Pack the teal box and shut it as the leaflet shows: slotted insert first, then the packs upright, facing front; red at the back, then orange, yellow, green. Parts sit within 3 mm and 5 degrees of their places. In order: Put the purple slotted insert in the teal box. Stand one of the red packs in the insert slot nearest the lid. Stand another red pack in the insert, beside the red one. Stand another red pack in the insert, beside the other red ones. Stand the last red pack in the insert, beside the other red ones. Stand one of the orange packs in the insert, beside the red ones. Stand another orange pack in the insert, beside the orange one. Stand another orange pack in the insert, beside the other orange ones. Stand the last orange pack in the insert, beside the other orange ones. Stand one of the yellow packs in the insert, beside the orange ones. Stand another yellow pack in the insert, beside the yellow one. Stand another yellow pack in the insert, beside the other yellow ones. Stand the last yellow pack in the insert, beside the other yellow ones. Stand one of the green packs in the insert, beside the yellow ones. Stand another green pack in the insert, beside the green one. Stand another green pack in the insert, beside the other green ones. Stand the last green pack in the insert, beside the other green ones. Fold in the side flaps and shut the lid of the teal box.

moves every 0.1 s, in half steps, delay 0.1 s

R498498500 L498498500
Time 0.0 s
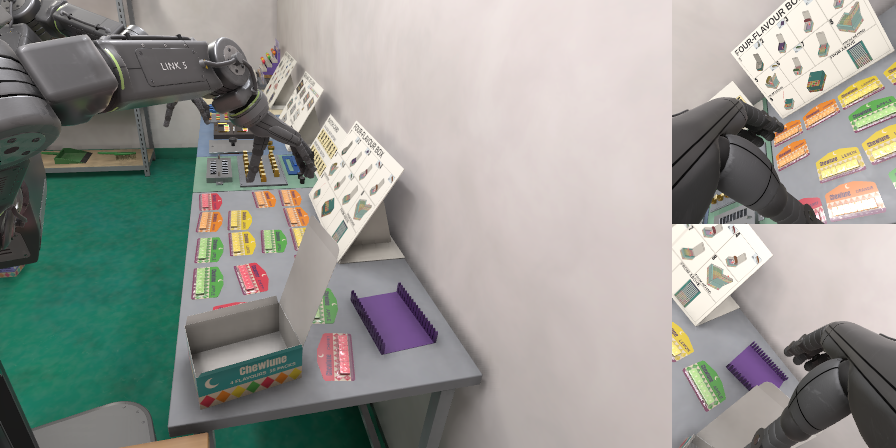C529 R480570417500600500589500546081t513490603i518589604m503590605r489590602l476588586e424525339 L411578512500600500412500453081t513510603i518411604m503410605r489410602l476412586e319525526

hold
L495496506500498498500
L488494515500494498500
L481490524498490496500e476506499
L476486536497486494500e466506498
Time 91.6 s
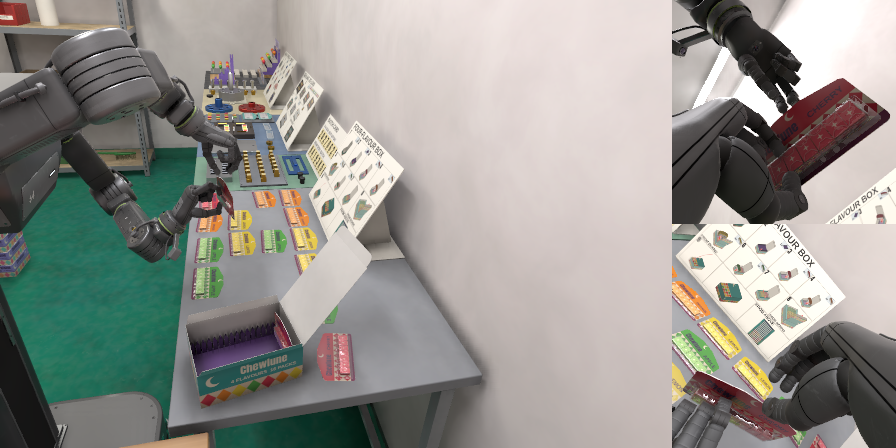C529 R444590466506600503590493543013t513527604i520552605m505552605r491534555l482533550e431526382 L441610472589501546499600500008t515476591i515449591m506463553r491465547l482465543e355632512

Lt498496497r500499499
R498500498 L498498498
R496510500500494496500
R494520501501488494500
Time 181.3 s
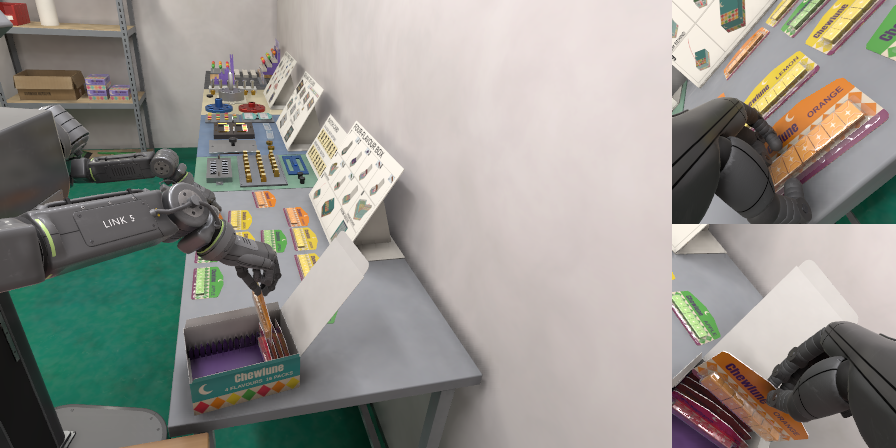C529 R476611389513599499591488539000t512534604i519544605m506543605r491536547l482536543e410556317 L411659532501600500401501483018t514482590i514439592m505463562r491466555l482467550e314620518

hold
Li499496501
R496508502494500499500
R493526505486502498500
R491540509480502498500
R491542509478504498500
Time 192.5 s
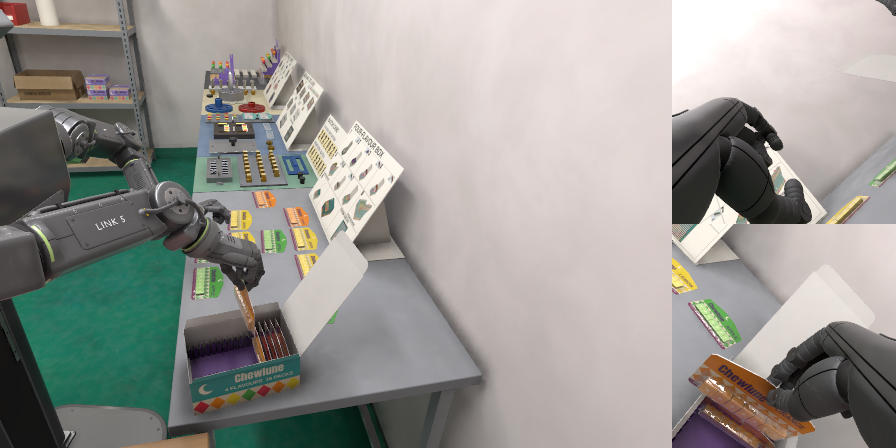C529 R469613392508600504592491537000t513535604i521543605m506544605r492535547l481535542e409558316 L442632473582553478449585517019t514482591i514439592m505464562r492466555l482467548e351606540

R520510480 L500528585521508561500l500500501
L498524586521492561500l500500501
L494520586520476559500
L491516583516464556500
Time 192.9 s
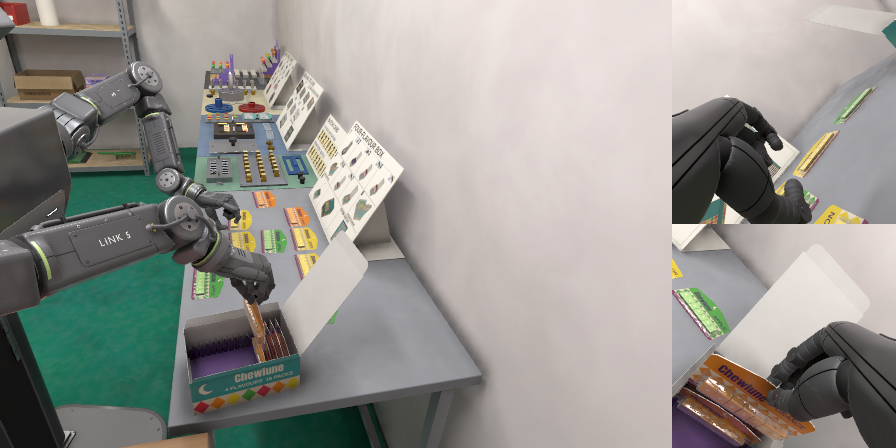C529 R473615388509600504593491536000t513535604i521543605m506544605r492535547l481535542e408560314 L442639488555582482423557528019t514482591i514439592m505464562r492467555l482467550e370564544

L489514581512454554500
L491512579509450549500
L493510580505446547500e565412427
L495508584501446544500e590406396
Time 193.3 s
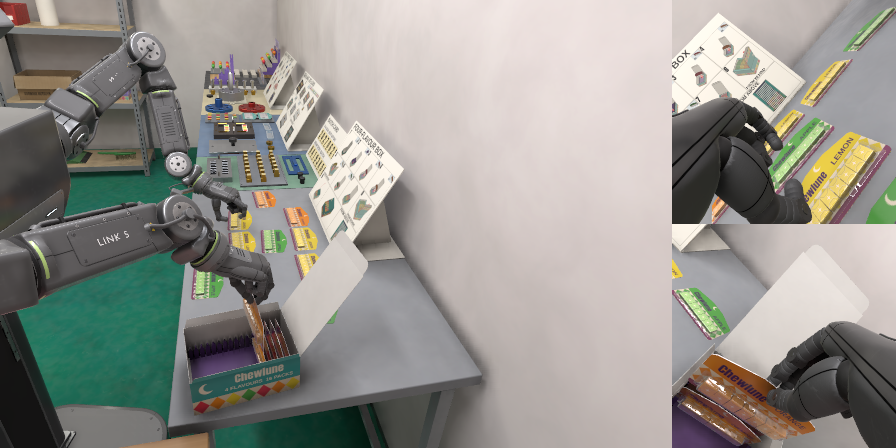C529 R473615388509600503593490536000t513535604i521543605m506544605r492535547l481535542e408560314 L440642503527596498404527506019t514482591i514439592m505464562r492467555l482467550e378544536

L496504590497444542500e603414375
L499500600496450536500e576440398
L502492621498466522500e516476468
L502488641499484510500e460504532
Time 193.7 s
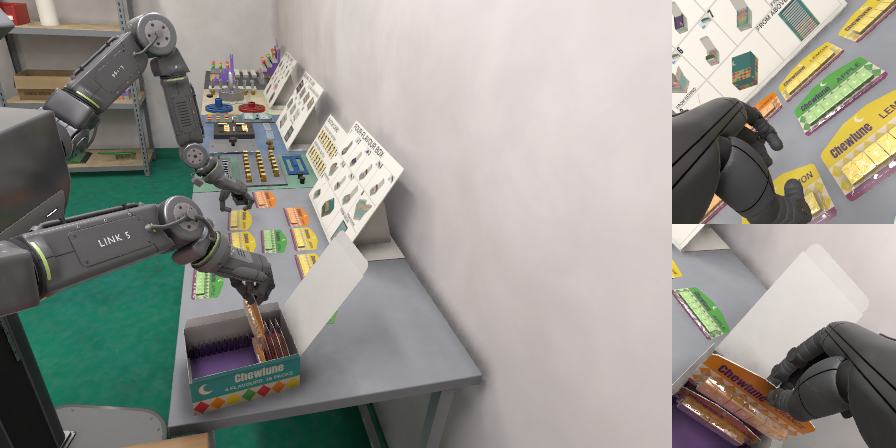C529 R473615388509600504593491536000t513535604i521543605m506544605r492535547l481535542e409560314 L439643519503600500403503475019t514482591i514439592m505464562r492467555l482467550e393530518

L505484654e430524569
L508484656e421540576
L515484653
L517488649
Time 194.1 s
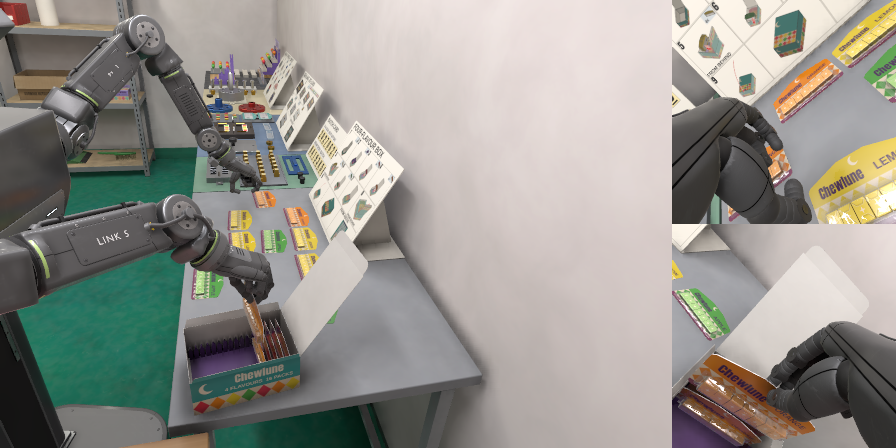C529 R472615388509600504593490536000t513535604i521543605m506544605r492535547l481535542e408560314 L440641546500600499404500471019t514482591i514439592m505464562r492467555l482467550e382533527

L520504641
L518522623
L513538584e490592535
L505542545e504560517
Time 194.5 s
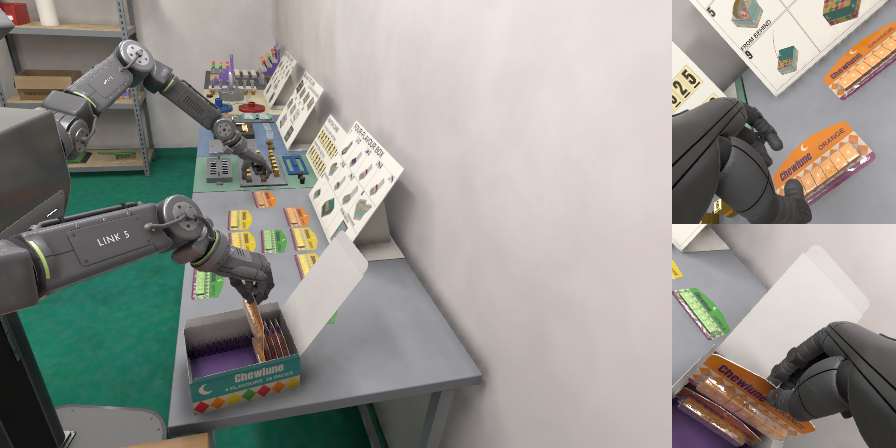C529 R472615389509600503593490536000t513535604i521543605m506544605r492535547l481535542e408560314 L445643572500600498404500471019t514482591i514439592m505464562r492467555l482467550e367555542

L500528516e511532507
Rt503514495m499492496r500501500 L498512504e506514503
Le504504500
hold
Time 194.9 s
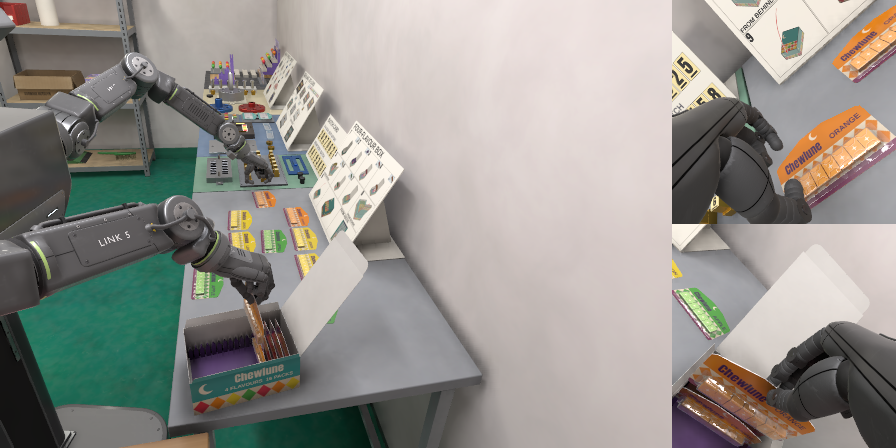C529 R473615388509600504593491536000t513535604i521543605m506544605r492536547l481535542e408560314 L445647574500600499404500471019t514482591i514439592m505464562r492467555l482467550e368558543

hold
R496510498498502498500 L498510498
R496520498494506495500 L498522500
R496524498494508495500 L496532500
